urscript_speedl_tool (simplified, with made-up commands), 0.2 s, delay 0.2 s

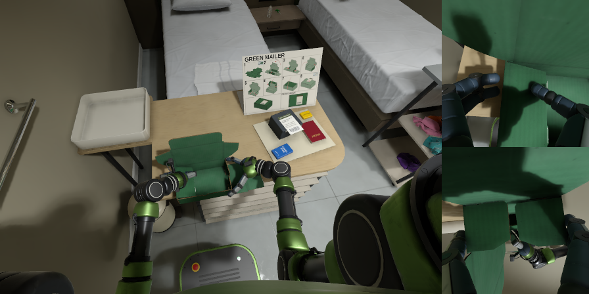R 21 815 357, -90 40 -18, 20 0 -98, 126, tips 0 -88 138, 12 82 142, -12 86 140. L -179 802 360, -9 81 57, 98 -2 18, 46, tips 0 32 129, 12 -31 131, -12 -31 131. Base. Head -10 58. Camera 864, 0 85 53, 100 0 0

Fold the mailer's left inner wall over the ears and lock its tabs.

right: speedl(in_tool([0.000, 0.000, 0.000, 0.00, 0.00, 0.00]), a=5)
right: rq_move(0)
right: set_thumb([0.000, 0.000, 0.000])
right: set_index([0.000, 0.000, 0.000])
right: set_middle([0.000, 0.000, 0.000])
left: speedl(in_tool([0.000, 0.000, 0.000, 0.00, 0.00, 0.00]), a=5)
left: rq_move(158)
left: set_thumb([0.000, 0.000, 0.000])
left: set_index([0.000, 0.000, 0.000])
left: set_middle([0.000, 0.000, 0.000])
set_base([0.000, 0.000, 0.00])
set_head([0.00, 0.00])
